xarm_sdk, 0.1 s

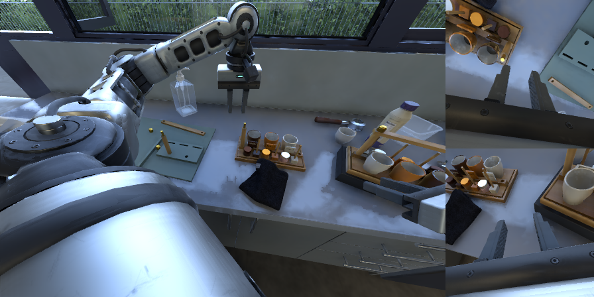R 502 -53 123, 40 71 -58, 87 -49 0, 41. L 410 340 197, 2 1 -100, -72 69 -1, 30. Base. Head 48 45. Camera 95 60 439, 48 52 -71, 74 -67 0
right.set_servo_cartesian([502.2, -53.2, 123.4, 179.9, -54.9, 61.1])
right.set_gripper_position(317)
left.set_servo_cartesian([410.3, 340.1, 197.2, -179.4, 1.4, -133.6])
left.set_gripper_position(231)
base.move(0.0, 0.0, 0.0)
head.move(47.6, 45.0)

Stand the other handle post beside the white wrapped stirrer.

right.set_servo_cartesian([502.2, -53.4, 123.6, 179.9, -54.9, 61.1])
left.set_servo_cartesian([373.2, 367.5, 213.2, -179.9, 0.9, -131.6])
